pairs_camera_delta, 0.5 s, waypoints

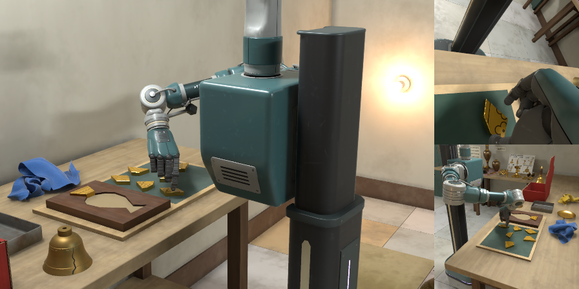R -122 97 1501, 1 96 29, 32 27 -91, 30, tips 15 16 124, 15 78 125, 6 44 74, -10 40 66, -21 39 60. Base. Camera 571, -1 -96 -29

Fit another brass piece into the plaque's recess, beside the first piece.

position x=+1 y=+18 z=+7 rotation rx=+0.0 ry=-0.1 rz=+0.0 grip=-4 thumb thumb_x=+0 thumb_y=+3 thumb_z=+0 index index_x=+0 index_y=-4 index_z=+0 middle middle_x=+0 middle_y=+0 middle_z=+0 little little_x=+0 little_y=+0 little_z=+0 | base forward=+0 left=+0 turn_left=+0.0
